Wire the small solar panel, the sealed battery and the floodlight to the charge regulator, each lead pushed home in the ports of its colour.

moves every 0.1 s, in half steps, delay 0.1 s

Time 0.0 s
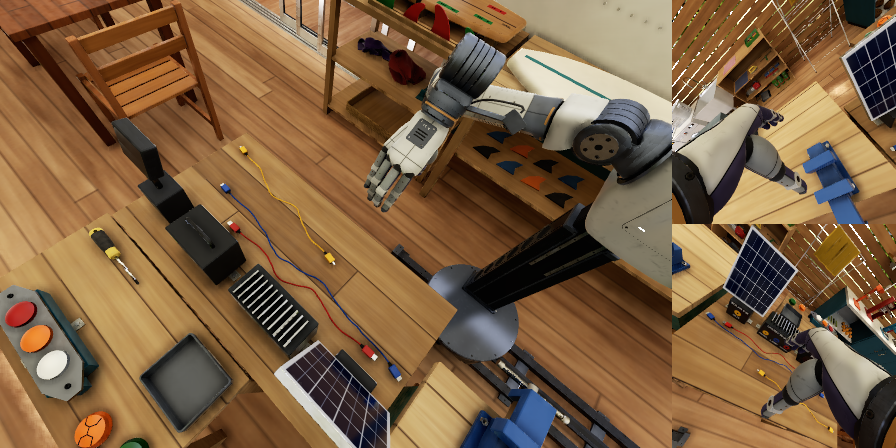C560 R544613342500600500432500427096t515488623i521606624m504606625r487607622l472604602e582618419 L586602224500600500568500573096t515512623i521394624m504394625r487393622l472396602e676588220

hold
Lm500502500
Li498500500m500519499r500511501l500502501
Li496500500m500544485r500542494l502524507
Li495500500m501556462r502564467l506554496
Lm502542456r503552448l507562468
Li498500500m502519468r502524453l504539454
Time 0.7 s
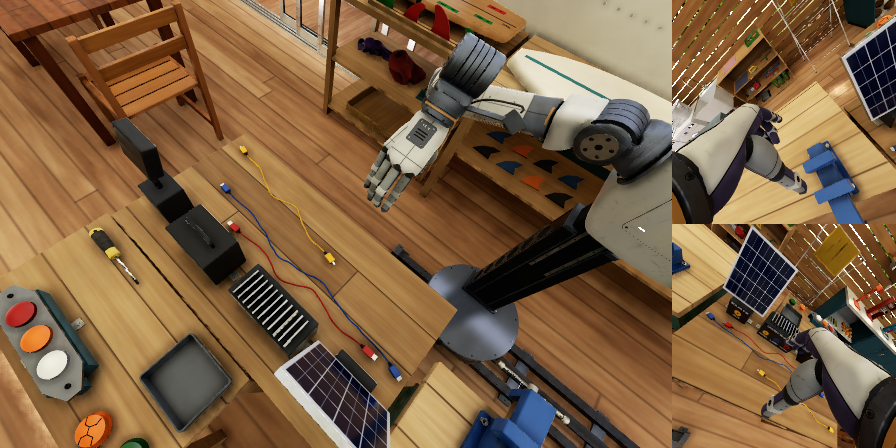C560 R544613342500600500432500427096t515488623i521606624m504606625r487607622l472604602e582618419 L586602224500600500568500573076t515512623i517395624m505447600r488449604l476436606e676588220

hold
Lm501501493l500499483
Lm500500495r500500498
Rm500498500 Lr500500498
Ri498500500m500481499r500489501l500498501 Ll501500499
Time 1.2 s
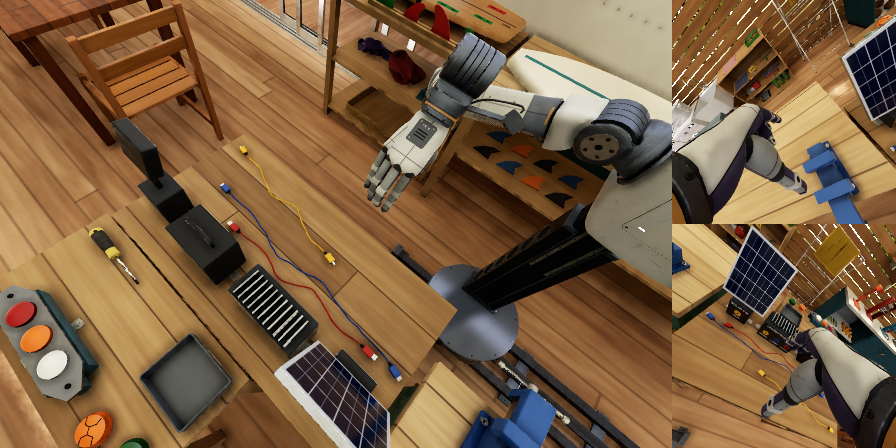C560 R544613342500600500432500427096t515488623i521606624m504606625r487607622l472604602e582618419 L586602224500600500568500573072t515512623i516395624m506456575r490460567l478461561e676588220

Ri496500500m500456485r500458494l502476507 Ll501500499
Ri495500500m502444462r502436467l506446496
Rm502458456r503448447l507438468
Ri498500500m502481468r502475456l504461454
Rl502488462
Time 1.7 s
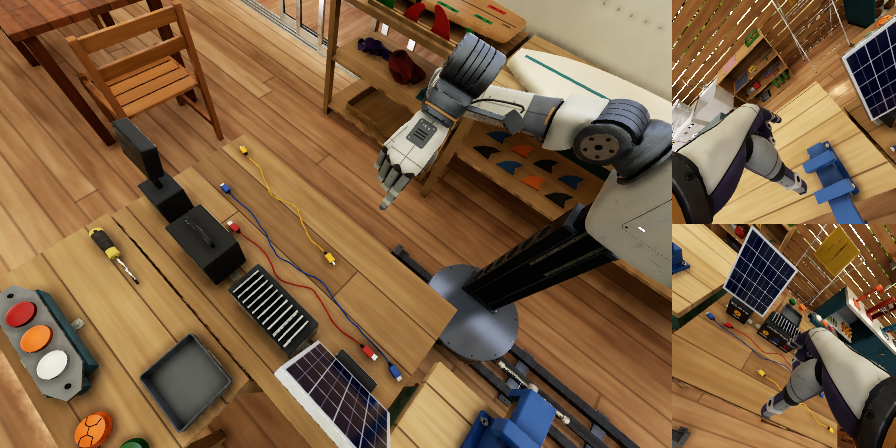C560 R544613342500600500432500427072t515488623i516604624m506546586r490540581l478542588e582618419 L586602224500600500568500573072t515512623i516395624m506456574r490460566l479461560e676588220

Rm500499493
Rm500500495r500501495l501500494
Rr500500498l500500498 B500497495
Rr500500498 B500489484
Rr500500498 B500478468
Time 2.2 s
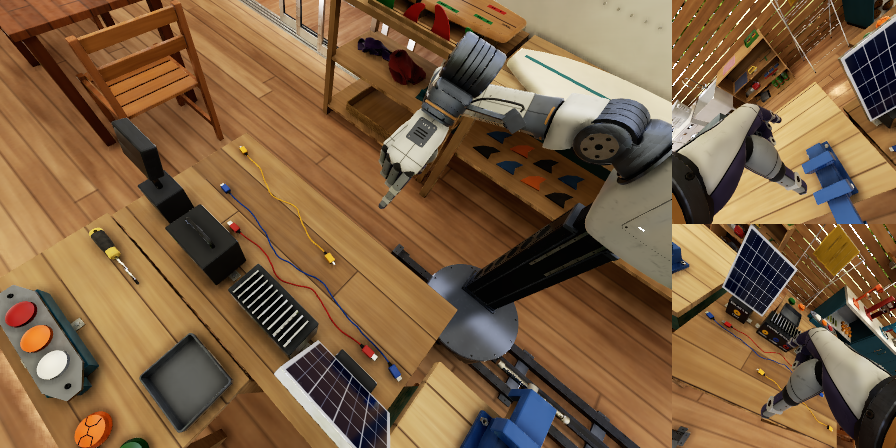C560 R543613345500600500430500428072t515488623i516605624m506544574r490539568l479539560e582618423 L583602226500600500570500572072t515512623i516395624m506456574r490460566l479461560e672588221

Rr500500498 B501467453
Rr500501499 B502459440
Rr500501499 B504454432
B507451429
B509453431
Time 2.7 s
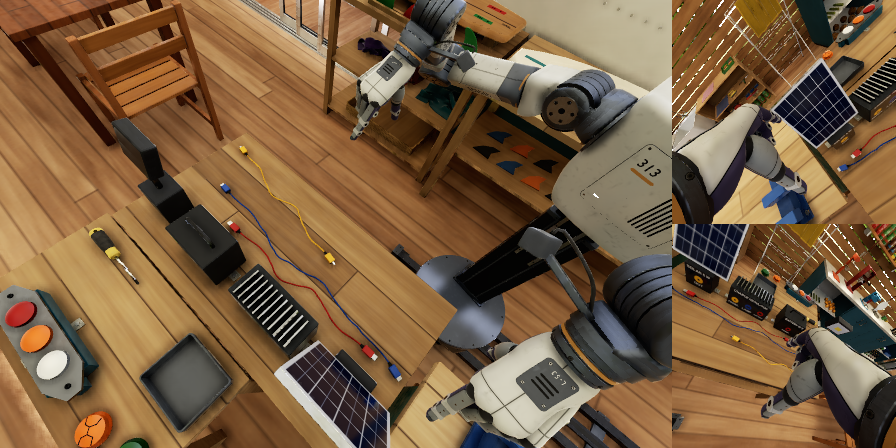C560 R531613395500600499416500445072t515488623i516605624m506544574r490540566l478539560e586618460 L544602270500600500584500555072t515512623i516395624m506456574r490460566l479461560e630588244

B510458436
B511465445
B510473457
B506483473
B502493489
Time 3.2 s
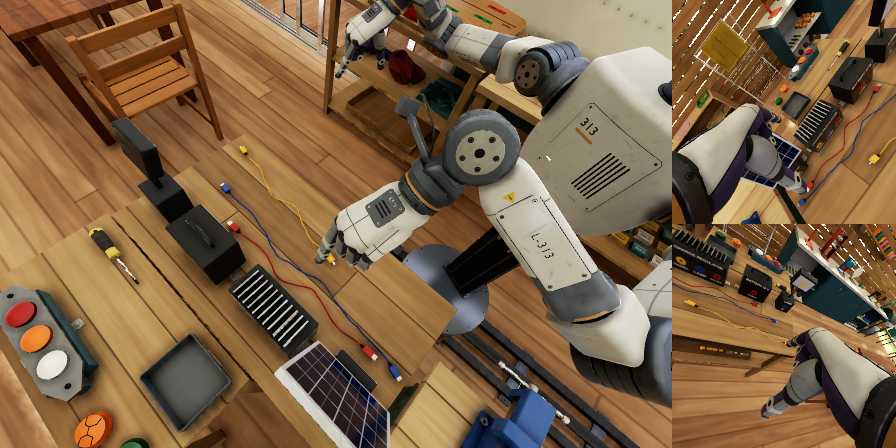C560 R527614433500600499408500461072t515488623i516605624m506544574r490540566l478539560e593618485 L517603308501600500592500539072t515512623i516395624m506456574r490460566l479461560e600588265

hold
hold
hold
hold
hold
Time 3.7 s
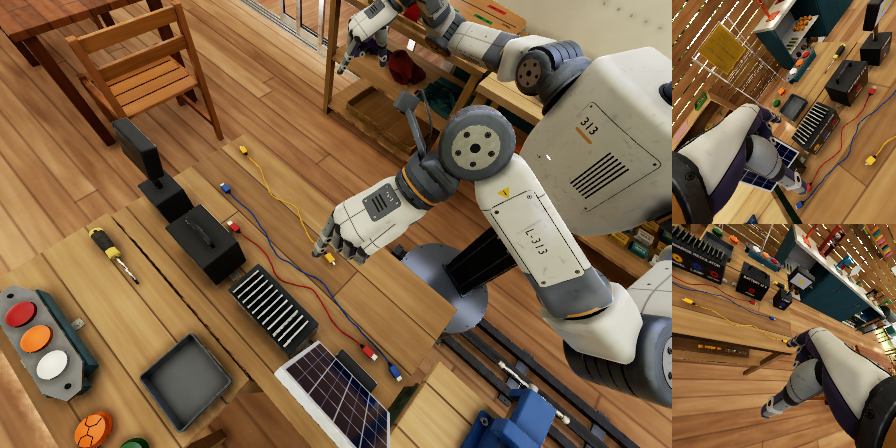C560 R528613433500600500408500462072t515488623i516605624m506544574r490540566l478539560e594618488 L517602307500600500592500538072t515512623i516395624m506456574r490460566l479461560e597588267

hold
hold
hold
hold
hold
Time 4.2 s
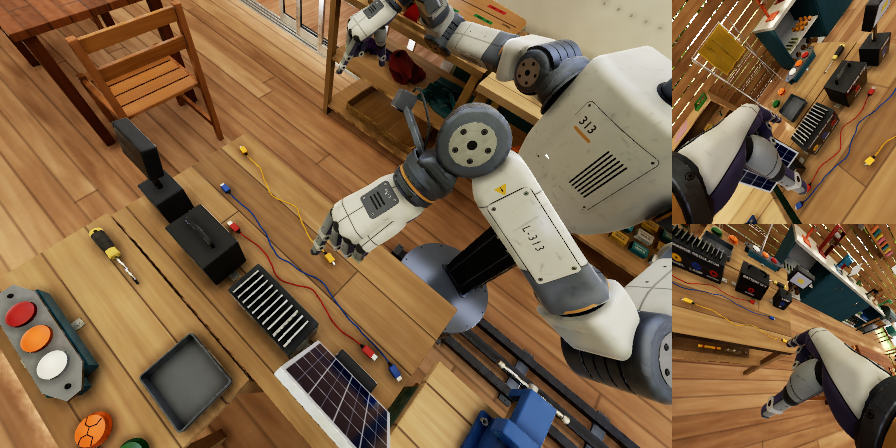C560 R528613433500600500408500462072t515488623i516605624m506544574r490540566l478539560e594618488 L517602308500600500592500538072t515512623i516395624m506456574r490460566l479461560e597588268

hold
R498502500
R492506498498498500500
R480512497498498502500e496510494
R470520495496496502500e492516490
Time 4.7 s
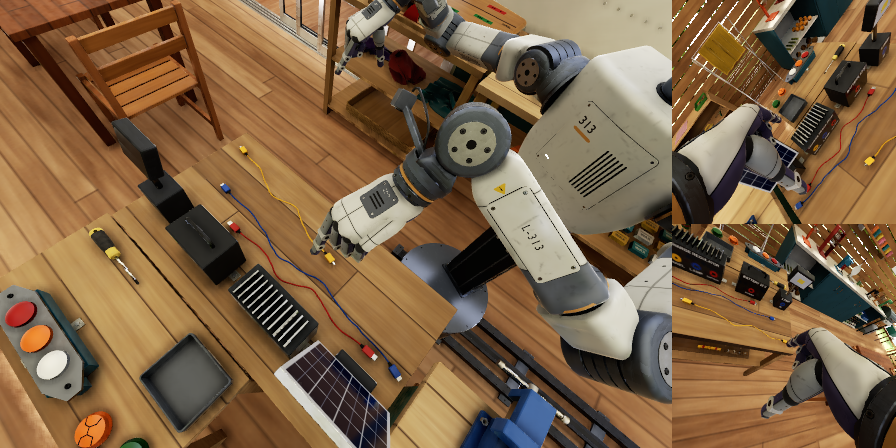C560 R526614433500600499408499461072t515488623i516605624m506544574r490540566l478539560e594619488 L517602308500600500592500538072t515512623i516395624m506456574r490460566l479461560e597588268

R458528492496494504500e487522486
R450538490496492504500e485526483
R439546484496492506500e483530479
R435554479496490508500e481534475
R429562473496488510500e477536471
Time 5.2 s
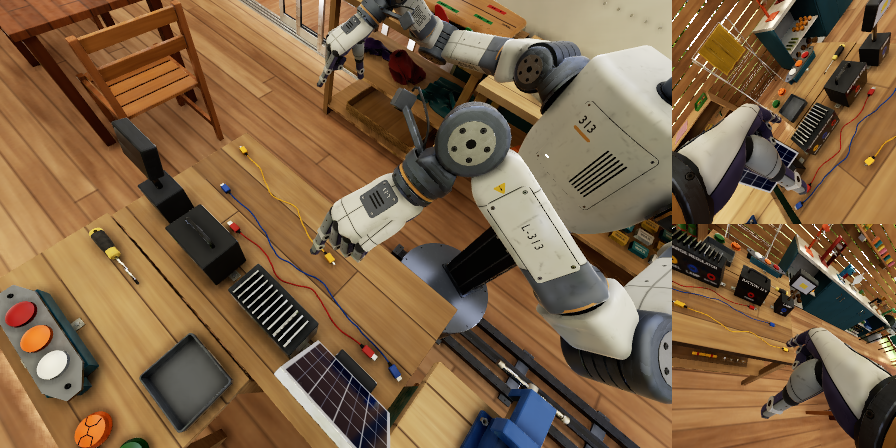C560 R512624430496600495411494455072t515488623i516605624m506544574r490540566l478539560e590625483 L517602308500600500592500538072t515512623i516395624m506456574r490460566l479461560e597588268

R423570465500486512500e471536465
R418576455505484514500e466534459
R418580443507482516500e462532455 L500500500
R419582433511480518500e460528452
R425580427515476519500e458524450
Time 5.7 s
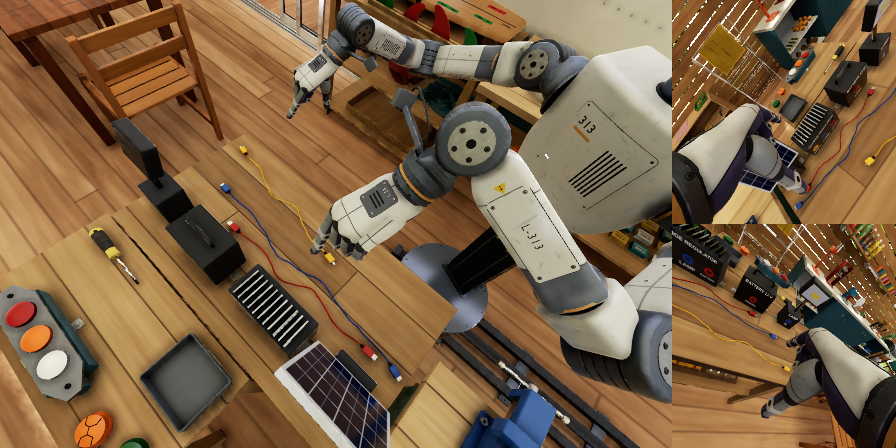C560 R494641419487599497418487444072t515488623i516605624m506544574r490540566l478539560e583631475 L517603309500600500592500538072t515512623i516395624m506456574r490460566l479461560e597588268

R429578419519474521500e456520446
R432576415521472523500e456514446
R438566412523472525500e456508446 L500500500
R444558412525470527500e458504446
R450550414527470527500e458500448
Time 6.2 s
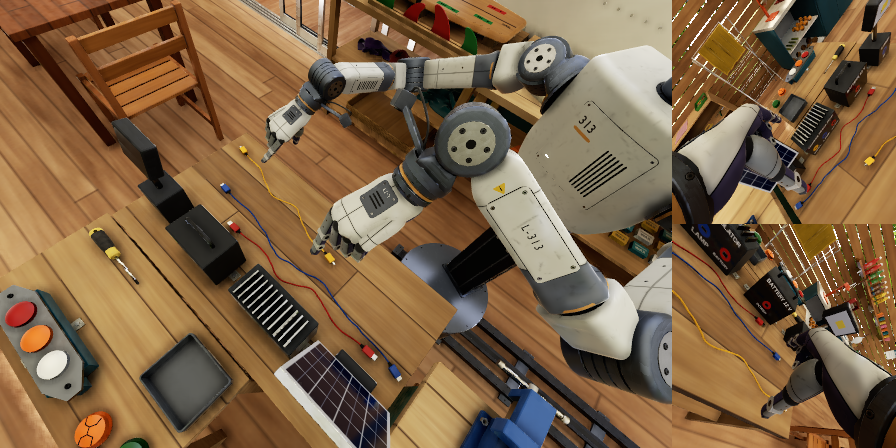C560 R476660399468594509437486424072t515488623i516605624m506544574r490540566l478539560e572636461 L517603309500600500592500538072t515512623i516395624m506456574r490460566l479461560e597588268

R455540420527470527500e460494450
R461532428527472527500e466492455
R465524435525474527500e470490459
R472518443523476523500e475490465
R478510453519480519500e479488471
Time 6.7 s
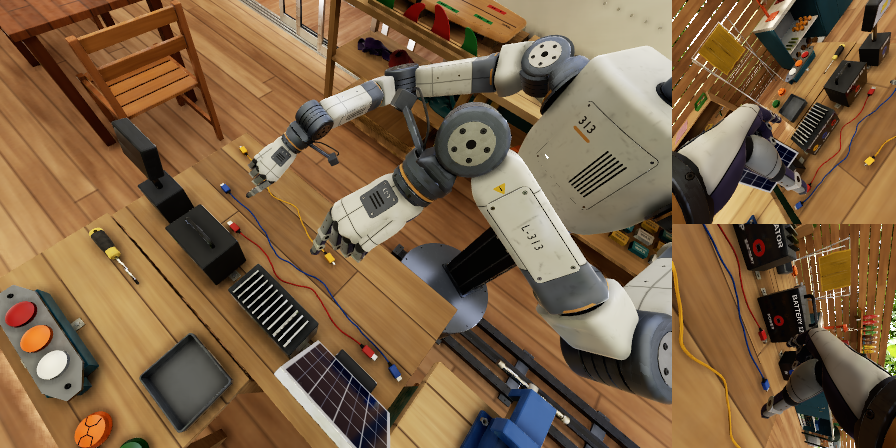C560 R465668380444581519460494409072t515488623i516605624m506544574r490540566l478539560e562634449 L517602309500600500592500538072t515512623i516395624m506456574r490460566l479461560e597588268

R483506465515484515500e483490477
R487504473511488514500e487492483
R493502484506494508500
R498500494
hold
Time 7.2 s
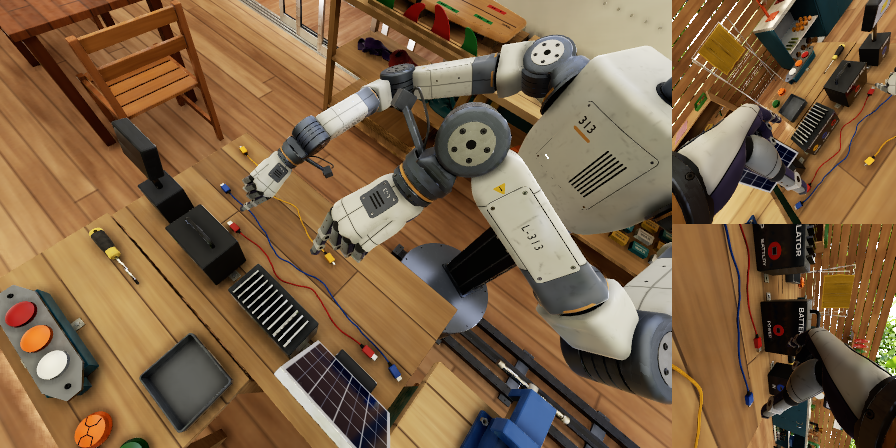C560 R461669373434572521470500405072t515488623i516605624m506544574r490540566l478539560e558632443 L517602309500600500592500538072t515512623i516395624m506456574r490460566l479461560e597588268

hold
hold
R504506504t500509501i499491501 L514524499494498496500t500491501i500509501e504504494
R506510504t500512501i499489501 L528552497486494495500t500488501i500511501e509500484
R500514498t500513501i500487501 L540578490478492491500t500487501i500513501e511508482
R490512488t500512500i500487500e497502484 L541586484476492489500t500488500i500513500e507518486
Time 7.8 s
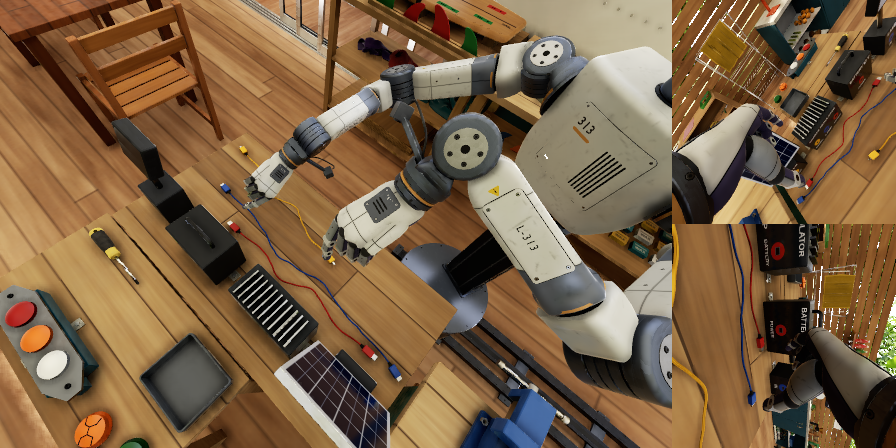C560 R462670374434572521470500405055t515499624i515594625m506544574r490540566l478539560e559633443 L521611308503600492591500541055t515501624i516406625m506456574r490460566l479461560e598589265

R483516483502498500500t500513500i500487500 L539598480475492487500t500487500i500514500e504532490
R477512479t500513500i500488500 L533596477475490487500t500487500i500513500
R477516477t500512500i500487500 L533602471475490487500t500488500i500513500
R475512475t500511500i500488500 L531600469473490487500t500489500i500511500
R477512475t500509500i500489500 L527600465475490485500t500491500i500505500
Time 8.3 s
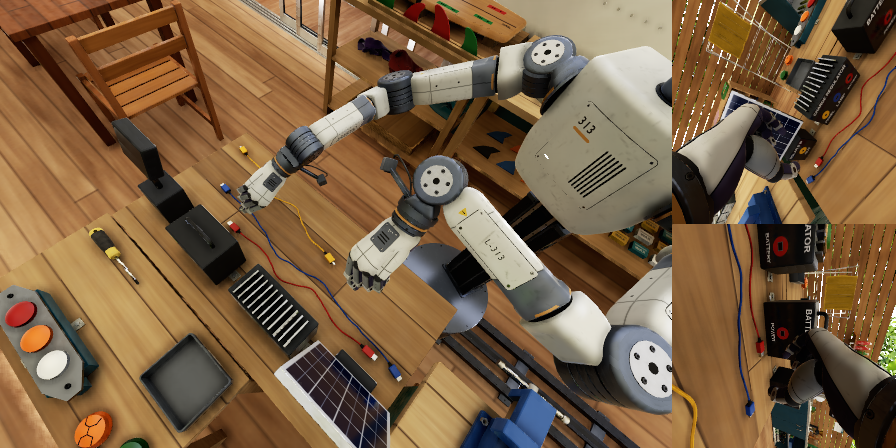C560 R457674369434572521471500404030t515515624i515576625m506544574r490540566l478539560e556633437 L530633301515595473588500548029t515485624i516424625m506456574r490460566l479461560e599596264

R479512475t500509500i500495500 L523598465475490485500t500497500e500534506
R479512477t500498500i500499500 L518598461475492485500t501488498i501515497m500500499r500500499l500500499e498534510
R481514481t501514497i502484496m500500499r500500499l501500499 L516596459475492485500t500498500i499502500m500500501r501500500l500500499e498534512
R483514483t500503500i500498500m500500501r500499500l501500500 L514598457475490485500t501480495i502519495m500500499r500500499l500500499e497540518
R485512485t501519495i502483495m500500499r500500499l500500499 L510598456475490485500t499503501i499494502m500500501r500500501l500500501e497544522
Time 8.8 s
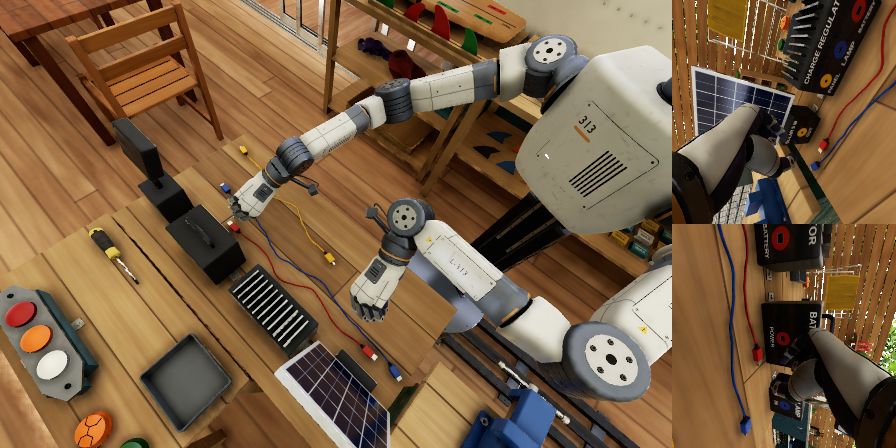C560 R451677363434572521471501404008t516529623i516561624m506543574r490540566l479539559e553632426 L537660290531583454583500556011t516472623i516436624m506457574r490460565l479461559e599607266

R487514486t500497501i499507502m500500501r500500501l500500501 L506592456477492485500i499494501l500500501e495542526
R490514490 L502584460481492487500e495538528
R494514492 L499572470484494489500e493534532
R496512496 L497556480488496490500e493528530
R500510498 L500532490
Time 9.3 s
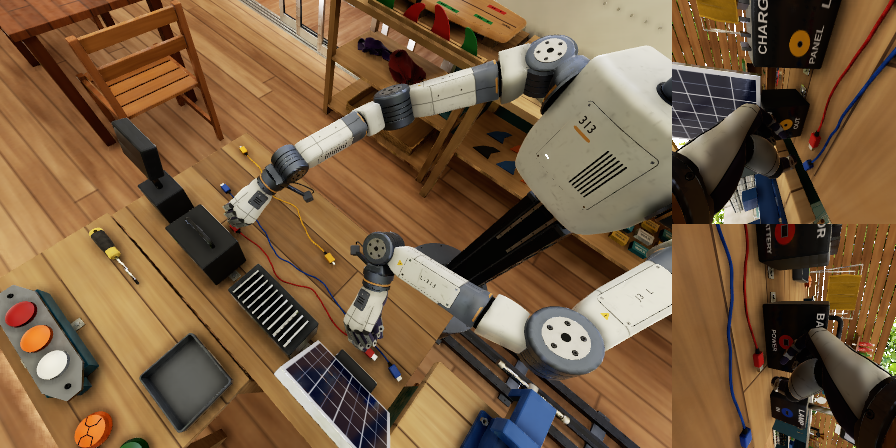C560 R449681360434572521471501404014t515527624i515567626m506543575r490540567l479539560e553632420 L538680280544570444579500561018t515476625i515430625m506457575r490460566l478461560e598617274

R500504500
hold
hold
hold
L498500500
hold
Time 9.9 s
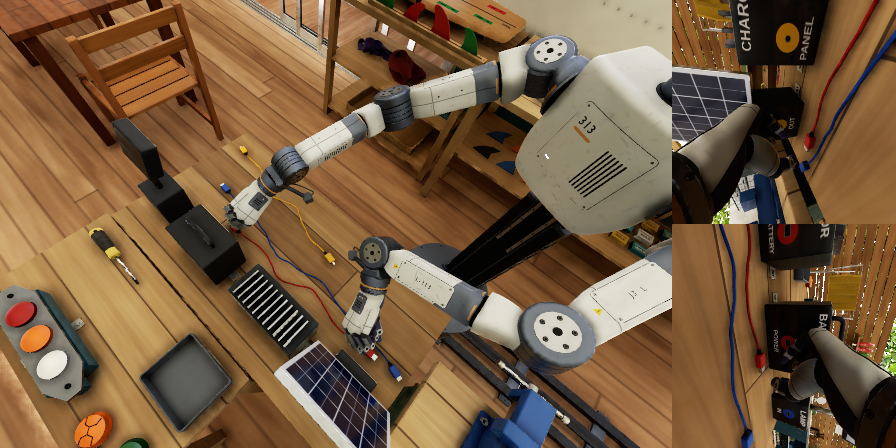C560 R449681360434572521471500404014t515526624i515567626m506543575r490540567l479539560e553633420 L538681280544570443579500561018t515476625i515430625m506457575r490460566l478461560e598618274

hold
hold
R496518490
R489534482
R491544482
R494538490t500505500i500495500
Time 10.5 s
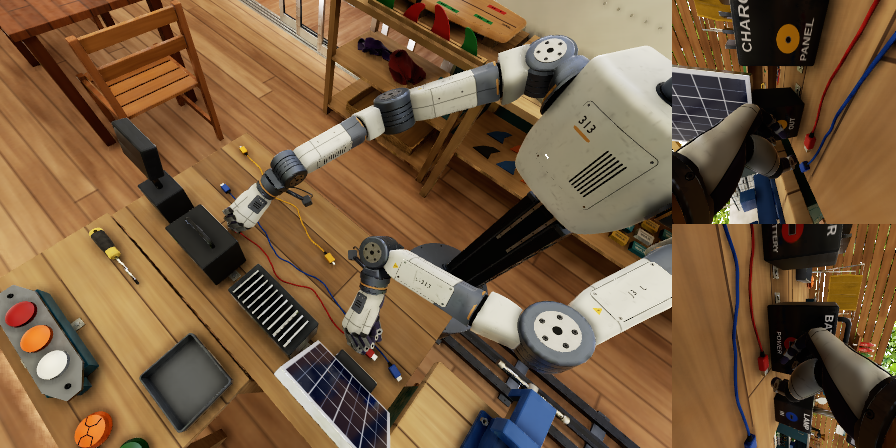C560 R448685359434572521471500404014t515526624i515567626m506543575r490540567l479539560e553633416 L538681280544570443579500561018t515476625i515430625m506457575r490460566l478461560e598618274

R498534496
R500524500i500494500
R500514502i500494500
R502508500t500503499i501495498r500500499l500500499
Rt501510497i502489496m500500497r500500497l500500498
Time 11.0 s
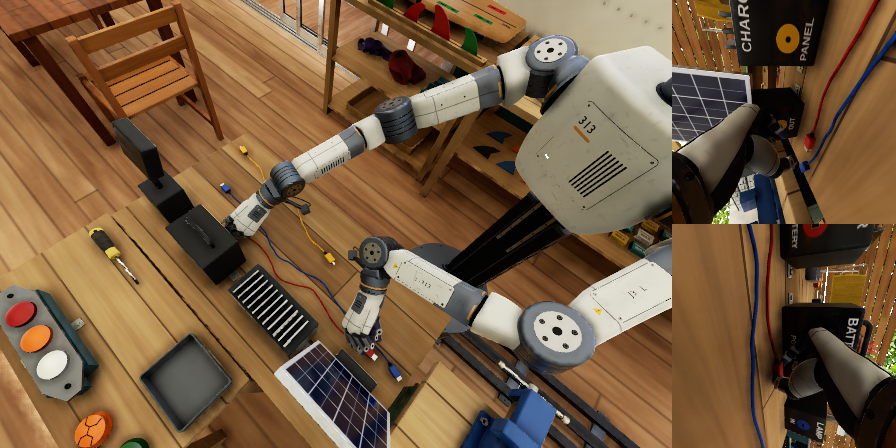C560 R448692357434572521471500404008t515530624i515562626m506543575r490540567l479539560e553633410 L538681280544570443579500561018t515476625i515430625m506457575r490460566l478461560e598618274

Rt501517495i502484494l501500497
Rt502519494i503484494m500500497r500500497
Ri503484494m500500497r500500497l501501497
Rm500500497r500500497
Rm500500497r500500497l501500498
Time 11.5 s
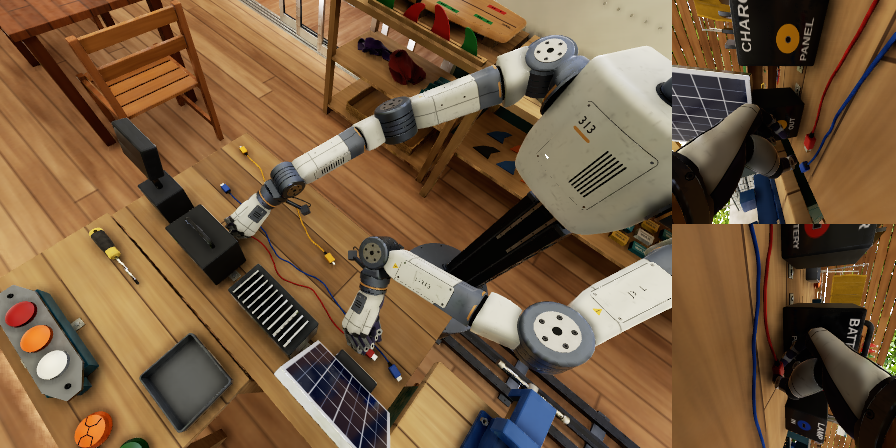C560 R448692357434572521471500404005t515532624i517560625m506544571r490540563l479539557e553634410 L538681280544570443579500561018t515476625i515430625m506457575r490460566l478461560e598618274

Rm500500497r500500497l500500498
hold
Rm500500497r500501497l500500498
hold
Rt503518494m500500497r500501498l500501498
R500498502
R510486512498498500500
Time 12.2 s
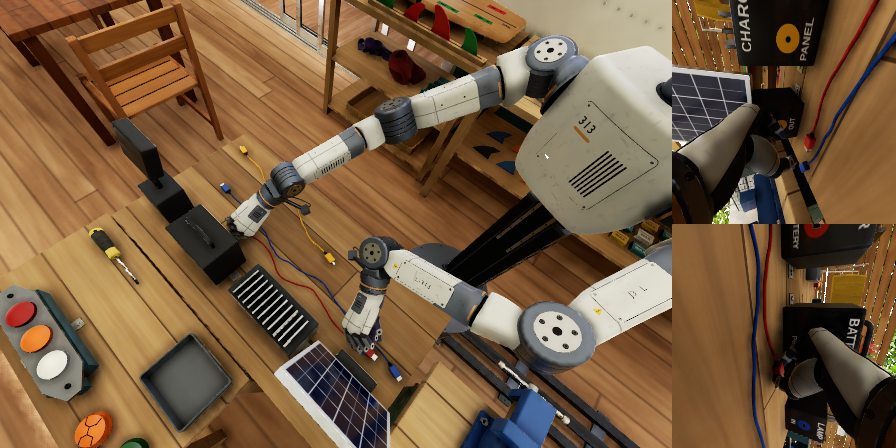C560 R448692357434572521471500404005t515532624i517560625m506544564r490541557l478541552e553634410 L538681280544570443579500561018t515476625i515430625m506457575r490460566l478461560e598618274

R523472525498496500500m500501498r500501499l500501499
R536468539500484500500
R540474542500470500500 L502498502498500500500
R542486542500462500500t503518494r499502499
R542494542500458500500
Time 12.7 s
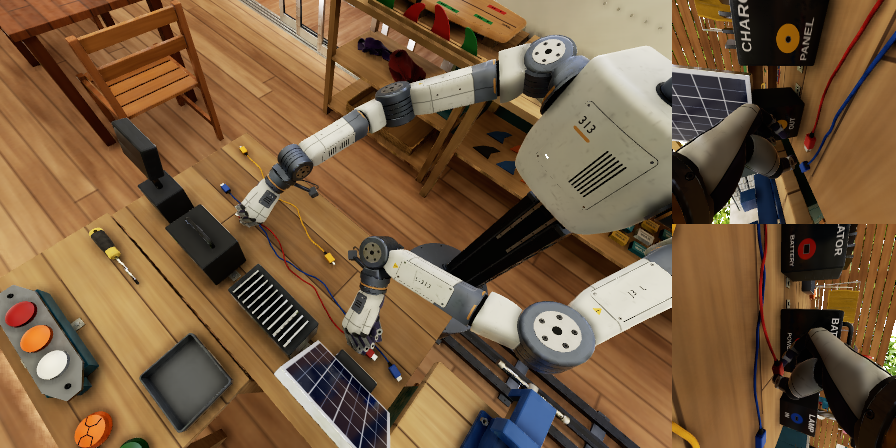C560 R456686366431572509488500401006t515532624i517560625m506545563r490542556l478542551e556634431 L538681280544569443579500561018t515476625i515430625m506457575r490460566l478461560e598618274

R542500542500458498500
R542502542500458498500
R540508540500458500500
R536518539498460500500
R525528527498470500500
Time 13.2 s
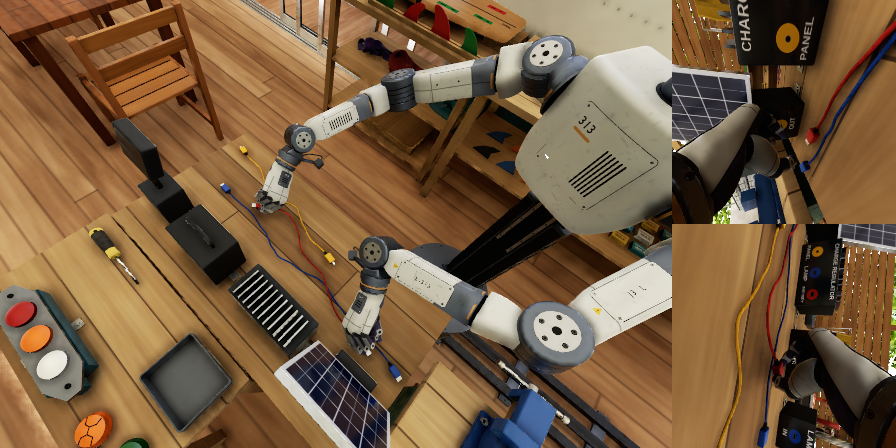C560 R465687374432572486520501402006t515532624i517560625m506545562r490543556l478542551e560635442 L538681280544569443579500561018t515476625i515430625m506457575r490460566l478461560e598618274

R515532515500482500500t502514496i501488496
R506522506500492500500t501505499i500496499
Rt500499500i500501500
R500500500t500497500i500503500
Rt500495500i500505500
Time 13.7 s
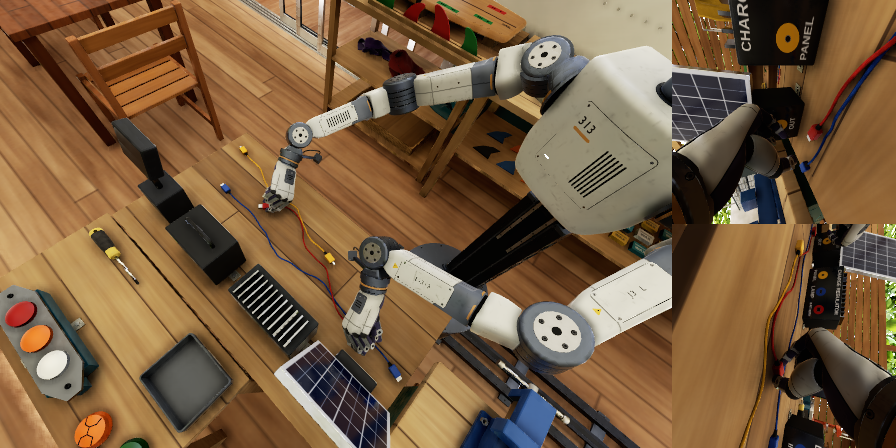C560 R468692377434572478532500405008t515530624i516562625m506545562r490543556l478542551e562638443 L538681280544569443579500561018t515476625i515430625m506457575r490460566l478461560e598618274

Rt500493500i500508500m500499505r500498504l501499504
Rm500499504l500499503
Rt500497500i499504500m500500506r500498507l501498506
Rm500500506l500499503
Rm500500506r500500504l500500503
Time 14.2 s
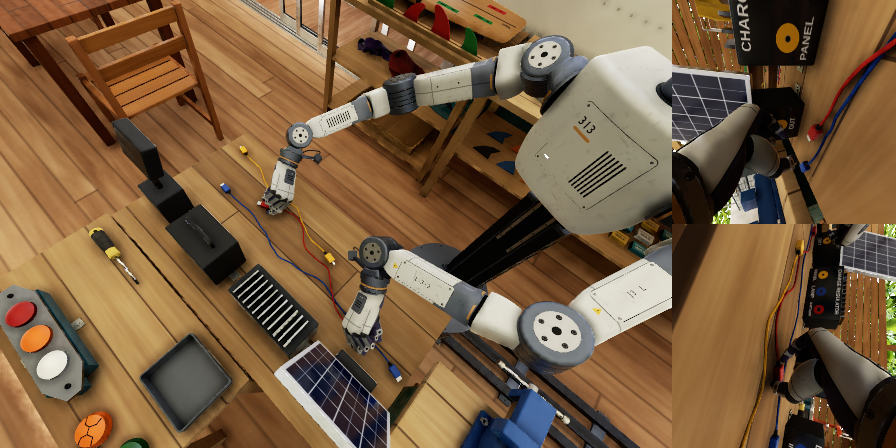C560 R468692377434572478531500405019t515524624i515570625m506544569r490541562l478539556e562638443 L538681280544569443579500561018t515476625i515430625m506457575r490460566l478461560e598618274

Rm500500505r500500502l500500502
Rm500500502r500500502
Rm500500502
Rr500500502l501500501
Rr500499501
hold
R500490500
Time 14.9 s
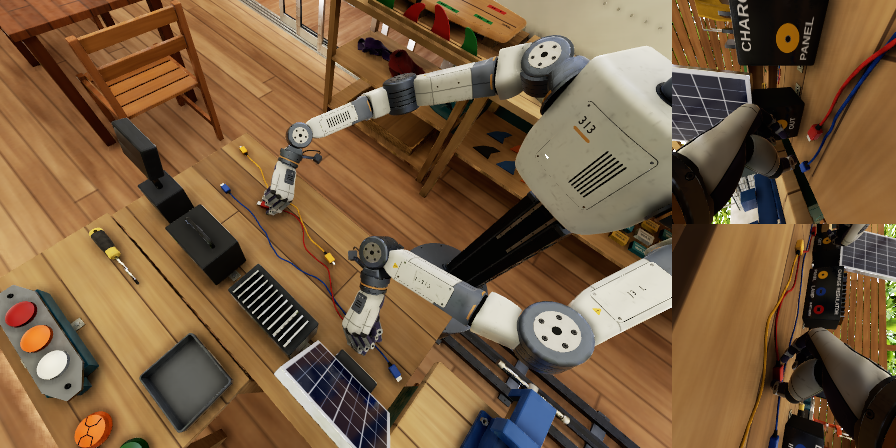C560 R468692377434572478531500405018t515523624i515570625m506544574r490540566l479539559e562638443 L538681280544569443579500561018t515476625i515430625m506457575r490460566l478461560e598618274

R500470500500504498500
R500462498502512494500
R500472498502524490500e493472522 L500500500
R500488496501532486500
R498490496501538484500
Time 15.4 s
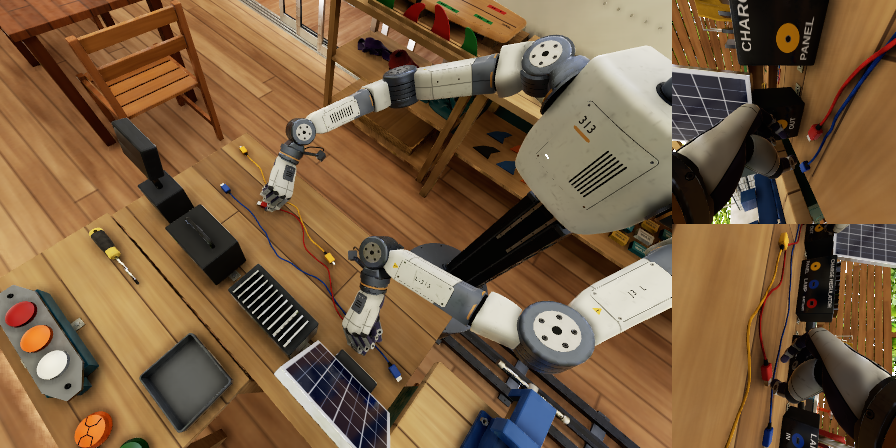C560 R468686377436575486521499402018t515523624i515570625m506544574r490540566l479539559e561635446 L538681280544569443579500561018t515476625i515430625m506457575r490460566l478461560e598617275

R498492494501538482500
R498492496499536484500
R498494496497536484500
R498494498497538484500
R498494496495538484500
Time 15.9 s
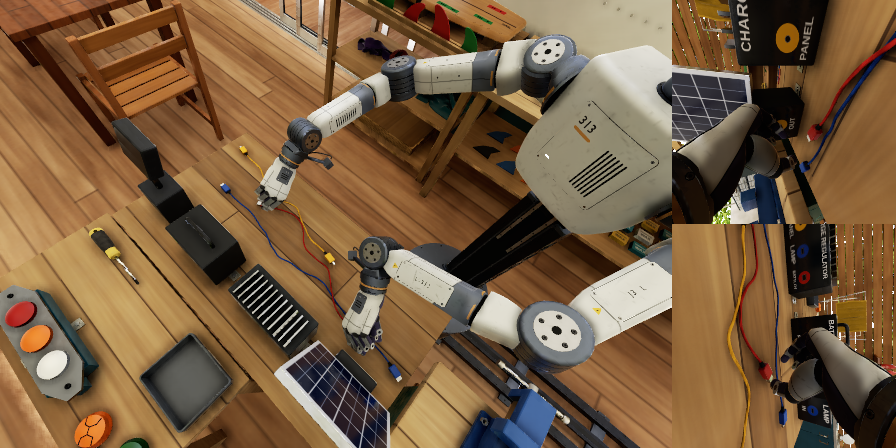C560 R468685377447585507485499401018t515523624i515570625m506544574r490540566l479539559e558629447 L538681280544569443579500561018t515476625i515430625m506457575r490460566l478461560e598617275

R498494496495538484500
R498496498493536484500
R498494498493536484500
R498494498493536484500
R498492498491538486500
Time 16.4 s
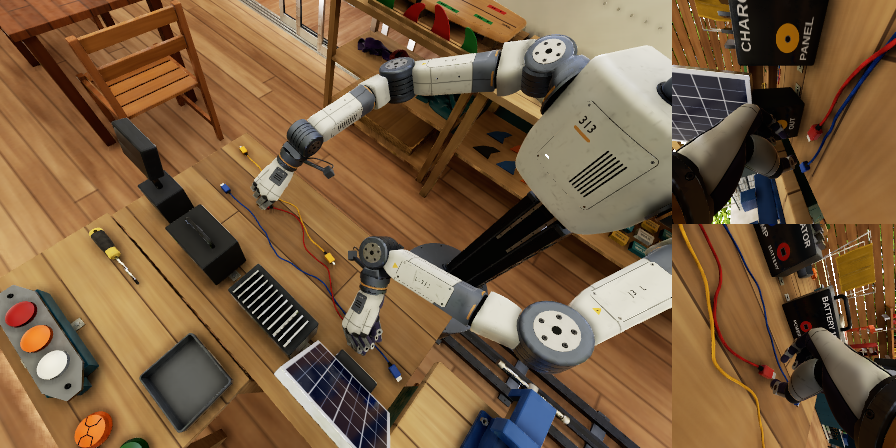C560 R468684377462591516457498410018t515523624i515570625m506544574r490540566l479539559e557629444 L538681280544569443579500561018t515476625i515430625m506457575r490460566l478461560e598617275

R496494500492538488500
R498494500490536488500
R498494498490536488500
R498494500488538488500
R498496500488536488500
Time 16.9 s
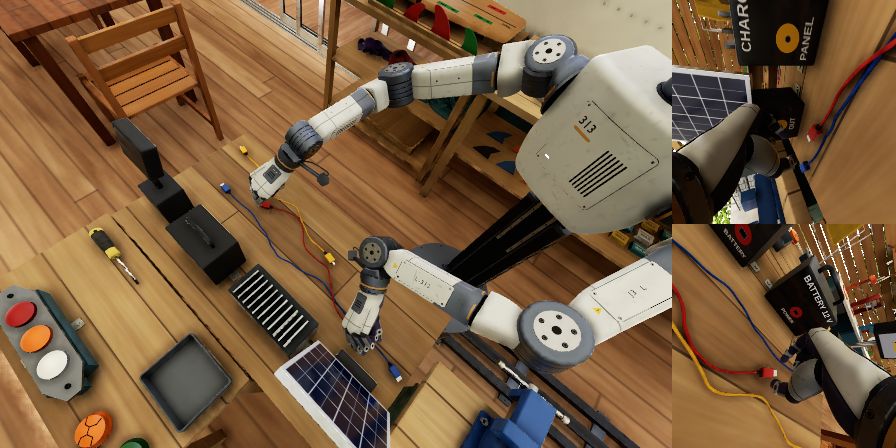C560 R468682376478596518430498428018t515523624i515570625m506544574r490540566l479539559e556630441 L538681280544569443579500561018t515476625i515430625m506457575r490460566l478461560e598617275

R496496500488536490500
R498494500488536490500
R498494502486538493500e496500492
R498494502486536495500
R498496502486536495500
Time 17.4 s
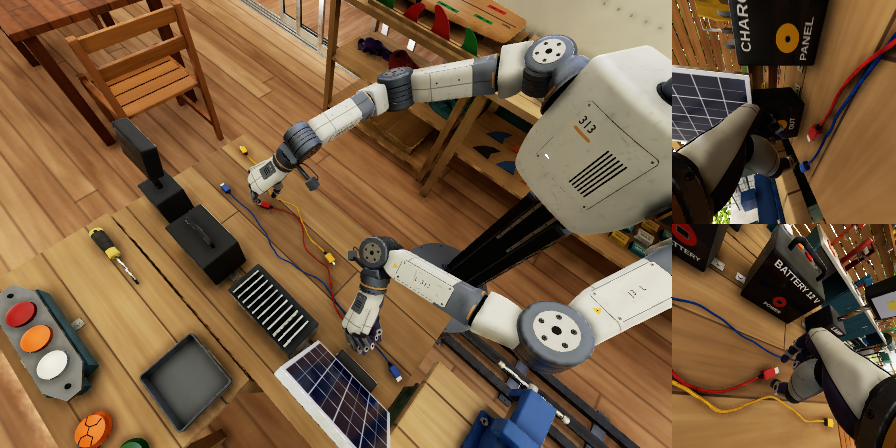C560 R468681377492599511410497457018t515523624i515570625m506544574r490540566l479539559e556631437 L538681280544569443579500561018t515476625i515430625m506457575r490460566l478461560e598618275

R500496500484536495500
R500496500484536497500
R500494500484538497500
R500496502486538499500
R500496502484536499500
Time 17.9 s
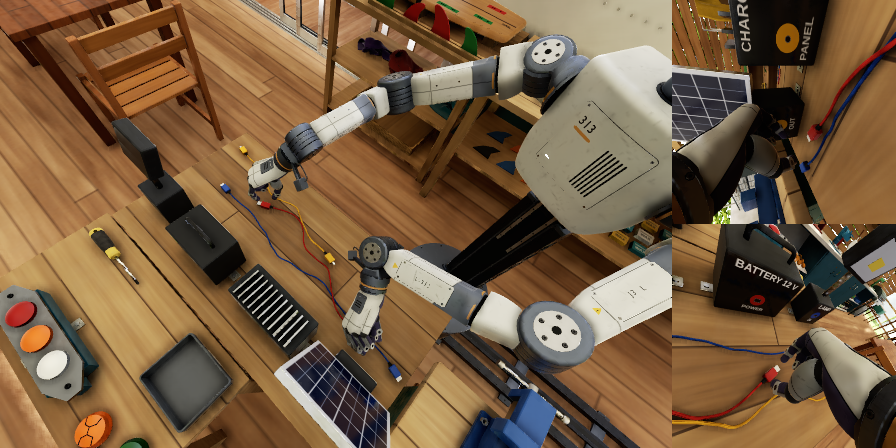C560 R468680376497600498401497489018t515523624i515570625m506544574r490540566l479539559e556633436 L538681280544569443579500561018t515476625i515430625m506457575r490460566l478461560e598617275

R500496500484536501500
R502494500484536501500
R502496500484536503500
R502496500484536505500
R502496500484538505500
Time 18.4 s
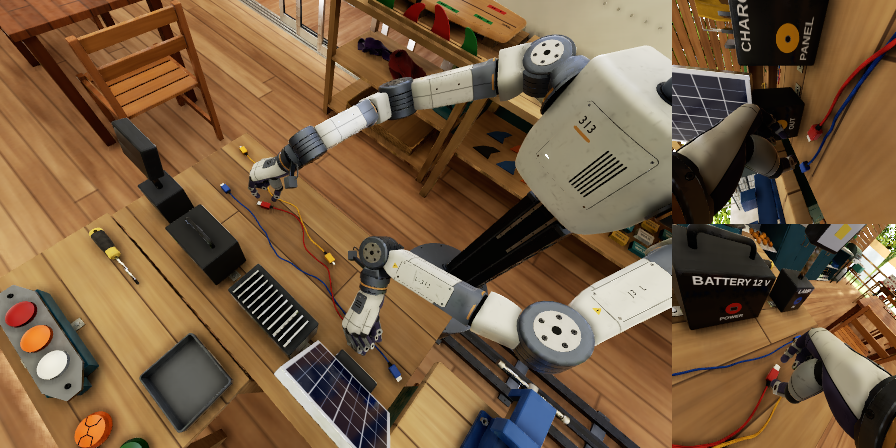C560 R468679376494599486402496518018t515523624i515570625m506544574r490540566l479539559e558636435 L538681280544569443579500561018t515476625i515430625m506457575r490460566l478461560e598617275

R504498500486536505500e504510494
R504498498486536507500
R504498498486536509500
R504500496486536509500
R504502496486536509500
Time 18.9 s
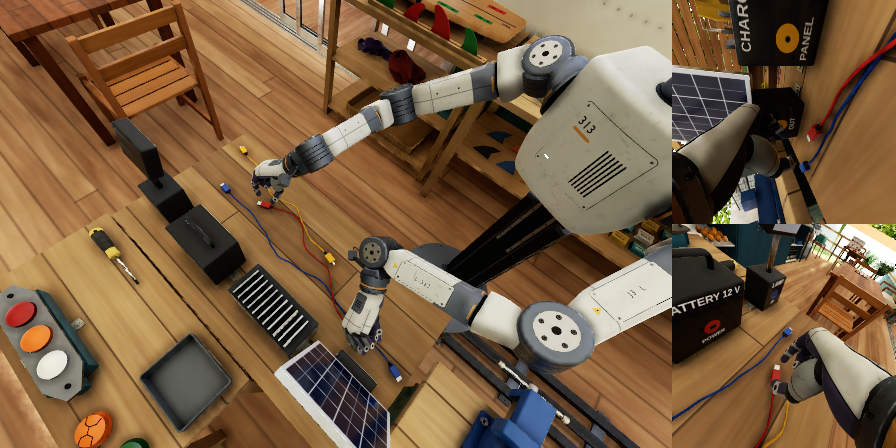C560 R469678375481595477415495552018t515523624i515570625m506544574r490540566l479539559e560641432 L538681280544569443579500561018t515476625i515430625m506457575r490460566l478461560e598618275

R504502496488536508500
R504504498488536510500
R506506496488536512500
R504506498490536512500
R504504496490536512500
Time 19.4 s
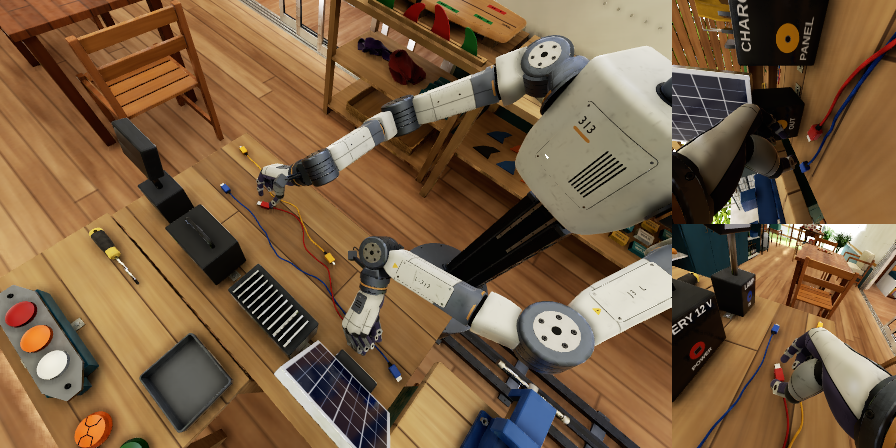C560 R469679374466591475433495574018t515523624i515570625m506544574r490540566l479539559e562644427 L538681280544569443579500561018t515476625i515430625m506457575r490460566l478461560e598618275

R504506496493538514500e503508468
R504508496493538514500
R502506496495536514500
R502506498495536514500
R504506498495536516500
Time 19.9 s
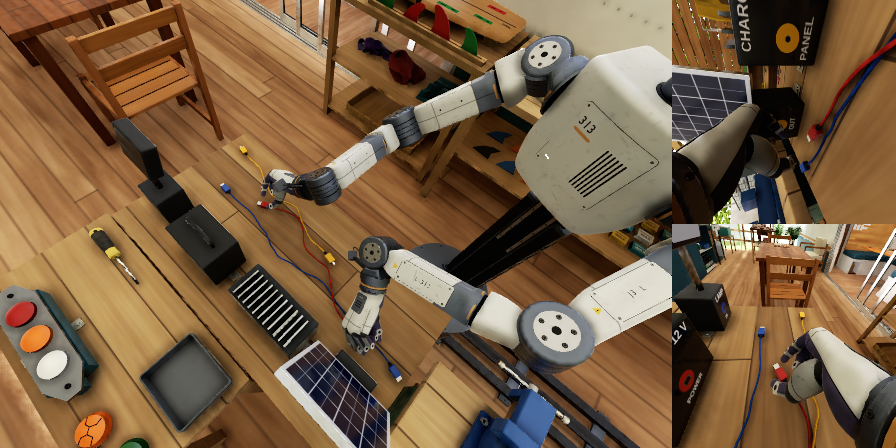C560 R469680374449584483461494592018t515523624i515570625m506544574r490540566l479539559e563647419 L538681280544569443579500561018t515476625i515430625m506457575r490460566l478461560e598618275

R504506496497536516500
R502506496499538516500
R502506494499538516500
R502506496499536516500
R502506496501536516500
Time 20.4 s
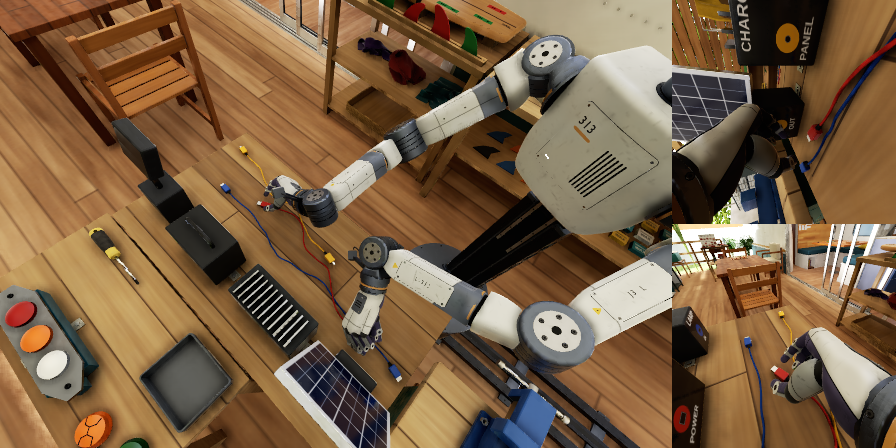C560 R469681374435576500493494600018t515523624i515570625m506544574r490540566l479539559e563647406 L538681280544569443579500561018t515476625i515430625m506457575r490460566l478461560e598618275

R502504496500528512500
R502502498500516508500
hold
R500500502
hold
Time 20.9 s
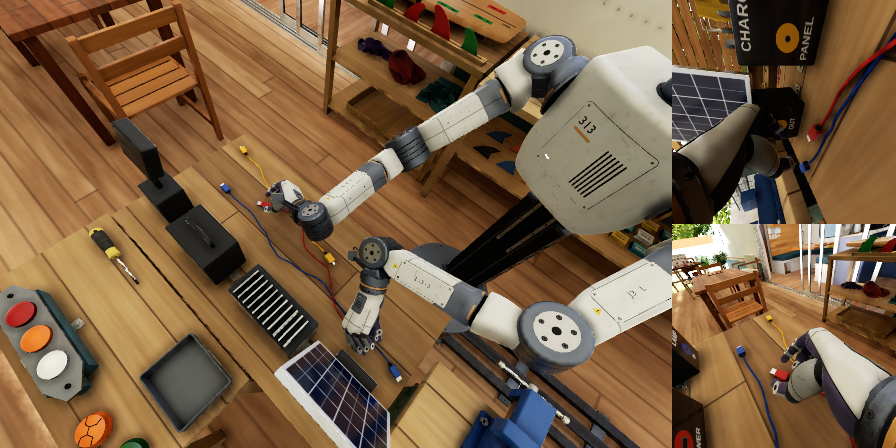C560 R469682374430570512510494599018t515523624i515570625m506544574r490540566l479539559e563644396 L538681280544569443579500561018t515476625i515430625m506457575r490460566l478461560e598618275

hold
hold
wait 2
R496520510500510498500 L485514517500506500500
R493538518500520498500 L473530529502514500500
R495546514500520498500 L475542529502516500500
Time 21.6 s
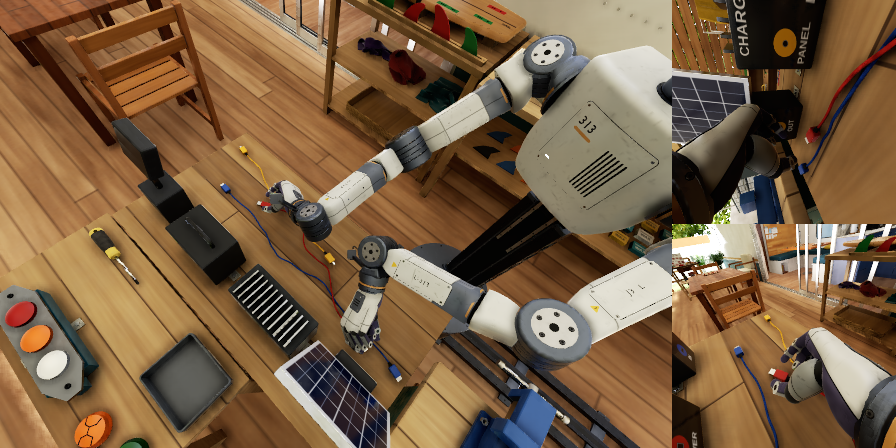C560 R469685376431571516516494598018t515523624i515570625m506544574r490540566l479539559e562642392 L535684283542569441582500558018t515476625i515430625m506457575r490460566l478461560e597619278

R496542508500514500500t500505500i500495500 L485544515500512500500t500493500i500504500
R500532502500508500500 L494538508
R502524500i500495500 L498528502i500504500
R502514500t500504500i500495500 L502516502t500495500i500505500
Rt499503500i500495500 Lt500495500
